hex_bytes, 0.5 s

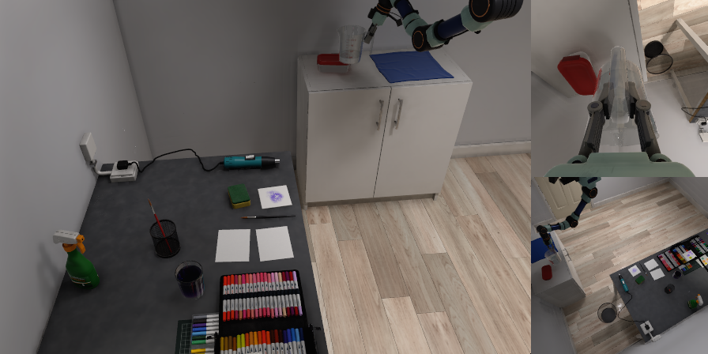R 437 830 1945, -34 94 5, -19 -1 -98, 19. Base. Camera 1107, -2 64 77, 100 4 0

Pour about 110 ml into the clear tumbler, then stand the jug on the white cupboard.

8017F8801800800800FFE6AF6676EE
